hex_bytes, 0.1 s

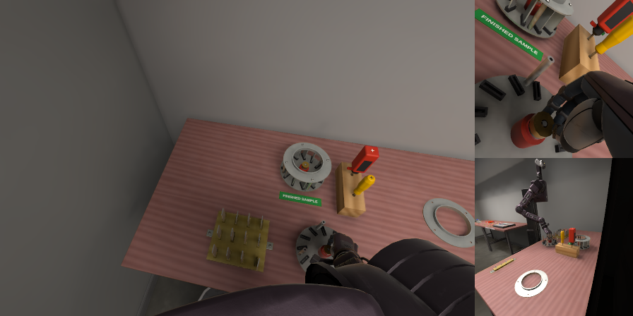R 287 727 142, 0 100 0, 44 0 90, 0, tips 3 39 99, 20 51 105, 4 45 102, -8 34 51, -18 34 46. Base. Head -14 56. Camera 796, 0 83 55, 100 1 0

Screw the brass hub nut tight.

80E8027FE7FF8015F6CB67FF7E180580781D8037FF81B804800800800800800800800800800800800
